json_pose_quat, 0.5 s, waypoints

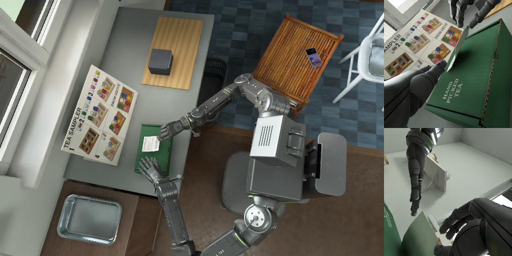R 538 -58 962, 83 34 -44, 19 57 80, 16, tips 13 25 104, 20 53 105, 5 53 105, -9 34 55, -18 33 49. L 532 101 914, 18 -8 -98, -78 59 -19, 24, tips 47 -87 62, 22 -120 82, 4 -129 86, -14 -122 81, -34 -103 71. Base. Camera 222 199 2095, 15 -27 -95, -98 -19 -10
{"right": {"position": [0.538, -0.058, 0.962], "rotation": [0.387, 0.294, 0.797, 0.359], "gripper": 0.016, "thumb": [0.013, 0.025, 0.104], "index": [0.020, 0.053, 0.105], "middle": [0.005, 0.053, 0.105], "ring": [-0.009, 0.034, 0.055], "little": [-0.018, 0.033, 0.049]}, "left": {"position": [0.532, 0.101, 0.914], "rotation": [0.064, -0.446, 0.890, -0.074], "gripper": 0.024, "thumb": [0.047, -0.087, 0.062], "index": [0.022, -0.120, 0.082], "middle": [0.004, -0.129, 0.086], "ring": [-0.014, -0.122, 0.081], "little": [-0.034, -0.103, 0.071]}, "base": [0.000, 0.000, 0.000]}

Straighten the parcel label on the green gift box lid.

{"right": {"position": [0.526, -0.059, 0.932], "thumb": [0.012, 0.025, 0.104]}, "left": {"position": [0.526, 0.054, 0.899], "rotation": [0.063, -0.396, 0.913, -0.077], "thumb": [0.047, -0.088, 0.062], "index": [0.022, -0.120, 0.081], "little": [-0.034, -0.103, 0.072]}}
